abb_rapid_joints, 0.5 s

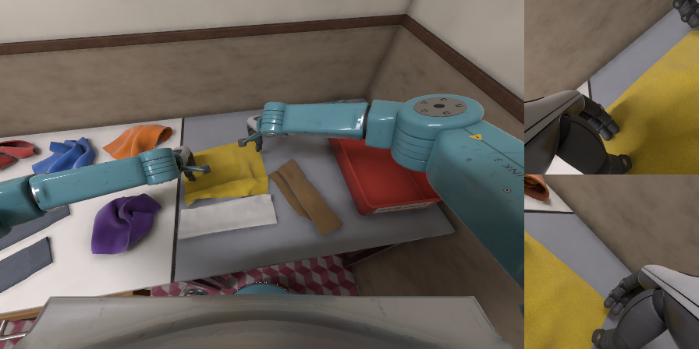R joints 84 8 -105 69 45 -46 68, 600 22 40, 3 5 -100, 95 31 4, 33, tips 15 23 124, 21 71 125, 4 71 125. L joints 59 48 -82 110 18 -73 90, 500 223 16, 4 -3 -100, -96 -28 -3, 33, tips 15 -23 124, 21 -71 126, 4 -71 125. Torso joints 292. Base. Head 0 57. Camera 144 0 553, 54 0 -84, 0 -100 0
T_ROB_R: MoveAbsJ [83.9,8.0,-104.8,69.1,44.7,-45.8,68.1], vmax, fine, tool0;
T_ROB_R: g_MoveTo 32.5;
T_ROB_R: Set_thumb [14.7,23.1,124.1];
T_ROB_R: Set_index [21.3,70.7,125.3];
T_ROB_R: Set_middle [4.3,70.5,125.0];
T_ROB_L: MoveAbsJ [58.9,48.2,-82.0,110.4,18.4,-73.1,90.3], vmax, fine, tool0;
T_ROB_L: g_MoveTo 32.9;
T_ROB_L: Set_thumb [15.0,-22.8,124.3];
T_ROB_L: Set_index [21.1,-70.6,125.5];
T_ROB_L: Set_middle [4.1,-70.7,125.4];
Set_torso [291.6];
Set_base [0.0,0.0,0.0];
Set_head [0.0,57.3];

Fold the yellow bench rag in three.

T_ROB_R: MoveAbsJ [84.3,10.3,-104.6,74.4,42.8,-48.1,70.7], vmax, fine, tool0;
T_ROB_R: g_MoveTo 32.4;
T_ROB_R: Set_thumb [14.7,22.9,124.0];
T_ROB_R: Set_index [21.3,71.2,125.4];
T_ROB_L: MoveAbsJ [58.8,48.1,-82.1,110.2,18.1,-72.9,90.4], vmax, fine, tool0;
T_ROB_L: g_MoveTo 33.2;
T_ROB_L: Set_thumb [15.3,-22.5,124.5];
T_ROB_L: Set_index [21.1,-70.4,125.6];
T_ROB_L: Set_middle [4.2,-70.8,125.4];
Set_base [-0.2,0.1,0.0];
